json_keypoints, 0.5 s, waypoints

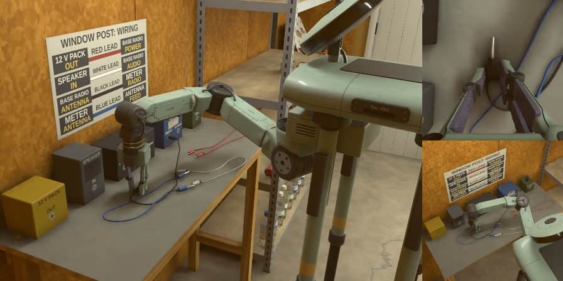R 636 243 870, 4 -9 -100, -92 -38 0, 24. Base. Camera -191 1105 1531, 50 -77 -39, -83 -55 3
{"arm": {"points": [632.0, 253.3, 989.7, 656.6, 250.9, 870.3, 616.2, 234.1, 870.3]}, "base": [0.0, 0.0, 0.000]}

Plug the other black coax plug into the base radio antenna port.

{"arm": {"points": [632.0, 253.3, 989.8, 645.7, 246.3, 870.4, 627.3, 238.7, 870.3]}, "base": [-0.1, 0.0, 0.000]}
